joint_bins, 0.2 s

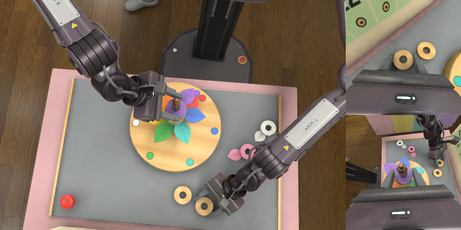R joints 96 61 -90 109 -59 32 56, 465 -108 264, -4 68 -74, 100 6 0, 50. L joints 78 18 -113 57 -18 4 91, 704 22 30, 49 -47 -73, -70 -72 0, 54. Torso joints 759. Base. Camera 676 -86 1044, -24 -3 -97, -15 99 0

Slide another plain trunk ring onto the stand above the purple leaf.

127 128 128 128 129 127 127 168 128 128 128 127 128 128 128 103 128 128 128 128
